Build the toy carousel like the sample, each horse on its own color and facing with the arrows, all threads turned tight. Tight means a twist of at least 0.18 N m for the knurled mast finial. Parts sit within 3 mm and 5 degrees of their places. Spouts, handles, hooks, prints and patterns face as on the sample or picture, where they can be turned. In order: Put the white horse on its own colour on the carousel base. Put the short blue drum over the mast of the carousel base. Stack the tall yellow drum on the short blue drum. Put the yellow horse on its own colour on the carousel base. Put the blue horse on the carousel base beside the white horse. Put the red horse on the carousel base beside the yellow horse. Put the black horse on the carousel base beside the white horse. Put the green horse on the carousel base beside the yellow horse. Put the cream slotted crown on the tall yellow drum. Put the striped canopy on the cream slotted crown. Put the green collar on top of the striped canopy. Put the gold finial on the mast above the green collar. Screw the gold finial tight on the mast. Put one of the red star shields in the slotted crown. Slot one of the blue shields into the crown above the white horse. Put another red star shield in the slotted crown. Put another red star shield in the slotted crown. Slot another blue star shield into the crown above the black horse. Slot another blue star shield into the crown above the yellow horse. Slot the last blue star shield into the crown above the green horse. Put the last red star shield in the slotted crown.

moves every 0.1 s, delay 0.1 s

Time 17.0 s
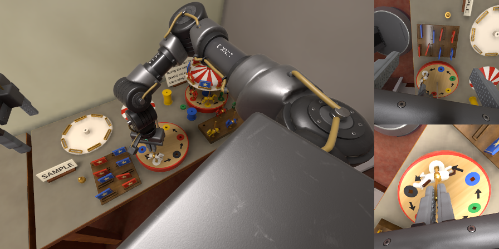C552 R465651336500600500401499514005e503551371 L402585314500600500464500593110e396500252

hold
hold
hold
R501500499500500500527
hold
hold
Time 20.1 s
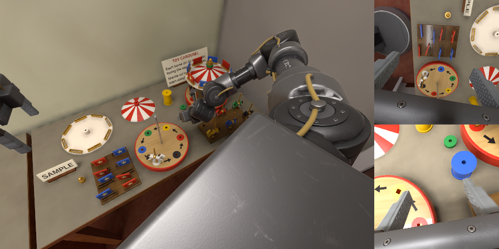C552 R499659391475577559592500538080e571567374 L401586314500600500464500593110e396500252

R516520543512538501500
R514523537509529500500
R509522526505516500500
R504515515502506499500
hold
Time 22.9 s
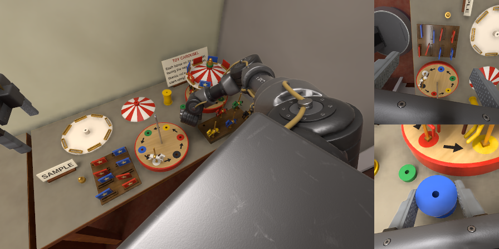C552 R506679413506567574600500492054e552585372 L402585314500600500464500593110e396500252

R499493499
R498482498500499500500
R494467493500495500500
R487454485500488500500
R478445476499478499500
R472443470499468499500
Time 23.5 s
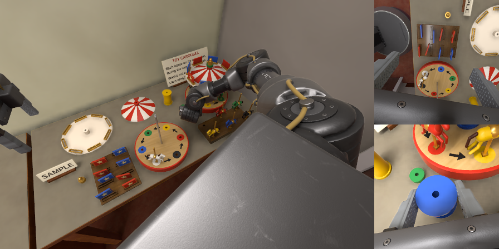C552 R504668410500567574600500499054e557580373 L402585314500600500464500593110e396500252

R469443466498461499500
R468443463498458500500
R467441461498457500500
R468442461498457500500e535468491
R467443460499457500500
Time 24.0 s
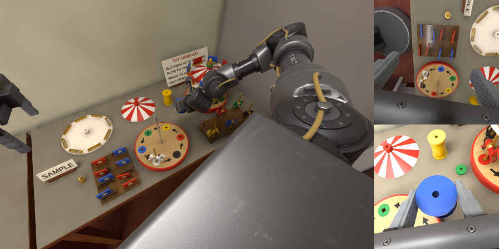C552 R489641394460570559582500557054e575561373 L402585314500600500464500593110e396500252

R467444457499456499500
R466448454499458498500
R465454451499461498500
R467468452499469499500
R470485457499479499500e471489511
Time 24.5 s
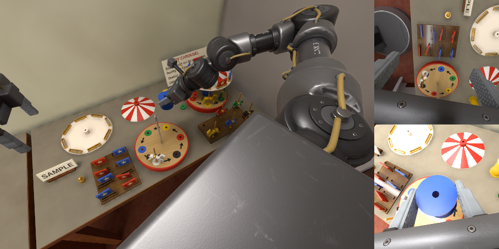C552 R474615373433571519527500596054e580549372 L401585314500600500464500593110e396500252

R478500470499489499500
R488509485
R497510495
R501506500
hold
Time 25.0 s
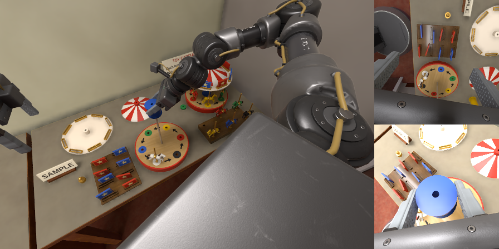C552 R465614361431572505508500600054e571548376 L402586314500600500464500593110e396500252

hold
hold
hold
hold
R500501500
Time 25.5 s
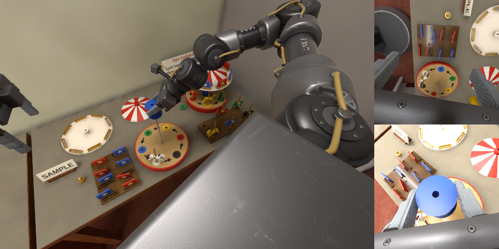C552 R465615361431572505508501600054e571548376 L402585314500600500464500593110e396500252

R499502499
R499503499
R499504499
R499506500
R499506500
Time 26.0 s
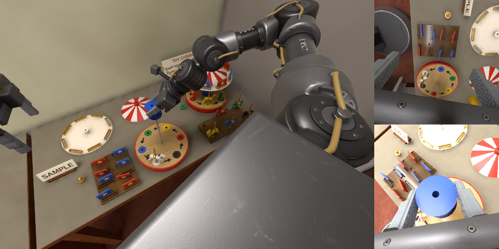C552 R465616361431572505508500600054e570549376 L402585314500600500464500593110e396500252

R499506500
R499505500
R499506499
hold
hold
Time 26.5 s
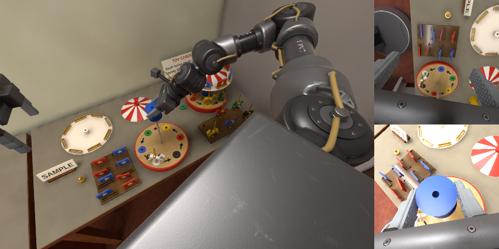C552 R464619361431572505508500600054e570551376 L401585314500600500464500593110e396500252

hold
hold
R500502499500500503500
R501505499501500506500
R502511500501500506500
R503517500500500504500
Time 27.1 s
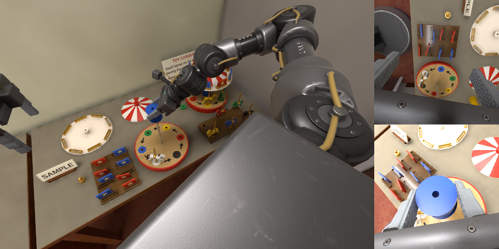C552 R465620361429570506508500600054e572553375 L402585314500600500464500593110e396500252

R501527500
R500536500
R500542500
R500544499e490522500
R500545500e488522500
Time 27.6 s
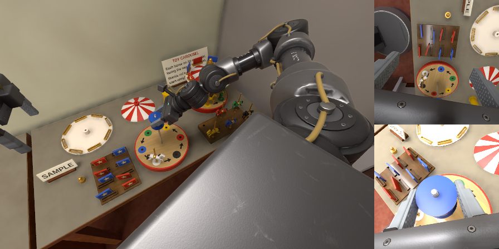C552 R465634361426567505508501600054e572561374 L401585314500600500464500593110e396500252

R500546499e488522500
R500545499
R500544500
R500542500
R500537499
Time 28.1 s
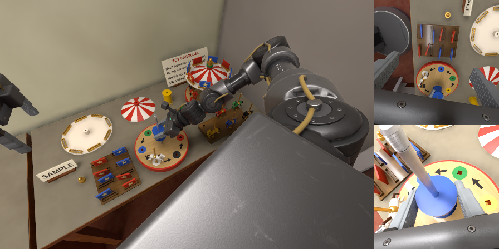C552 R465656361426567505508501600054e566573374 L402586314500600500464500593110e396500252

R500528499
R500520499
R500512500
R500508500
hold
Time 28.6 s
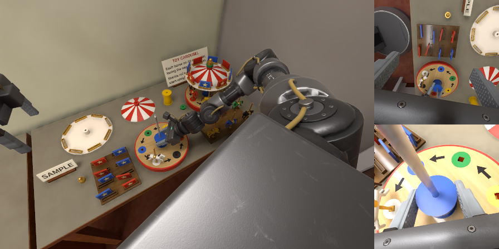C552 R465670360426567506508500600054e562581372 L402586314500600500464500593110e396500252

hold
hold
R500500500500500500525
hold
hold
hold
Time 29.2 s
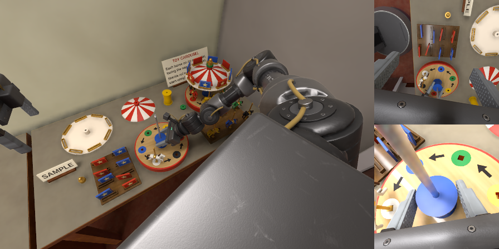C552 R465670361426567506508500600066e562582372 L402586314500600500464500593110e396500252

hold
hold
R502494499
R507485499
R513475501
R520469505500501500500
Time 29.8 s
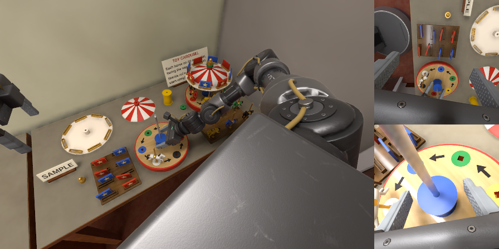C552 R466669360426567506508500600079e564580372 L402586314500600500464500593110e396500252

R529471516500504500500e532473498
R539478533500509500500
R544489547500514500500
R544495557500518500500
R533499563500520500500
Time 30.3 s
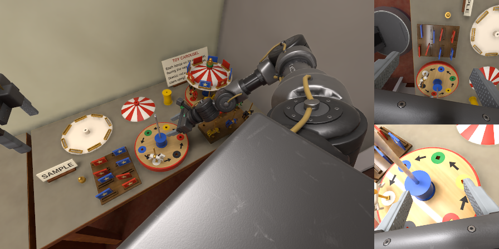C552 R481656372427567514519500598079e580569370 L402585314500600500464500593110e396500253

R518500569500522500500
R499500570500522500500e483501508
R483500569501522500500e469504513
R473499568501522500500e459508515
R469500566501522500500e452510515
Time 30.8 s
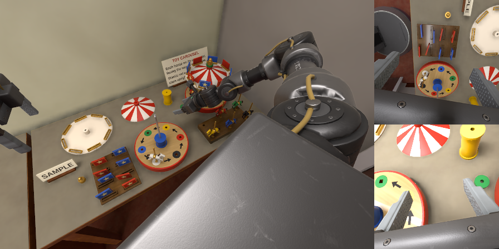C552 R488656404436567538551501586079e579567371 L401585314500600500464500593110e396500252

R469501563501520500500
R469504559501517500500
R473508549500512499500
R479513535
R487512519
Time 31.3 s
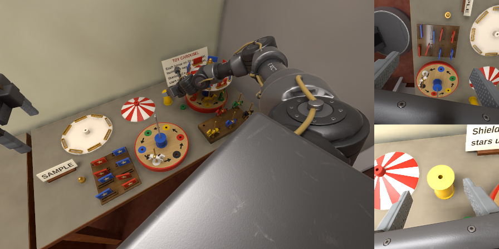C552 R474658434450567555575500567079e556573376 L402585314500600500464500593110e396500252

R494508507501501500500
hold
hold
hold
R498507502
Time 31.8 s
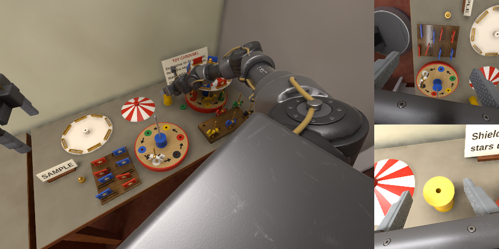C552 R470661439452567557576500565079e549577376 L401585314500600500464500593110e396500252

R496514505
R495517506
R495515505
R496513504
R496513503
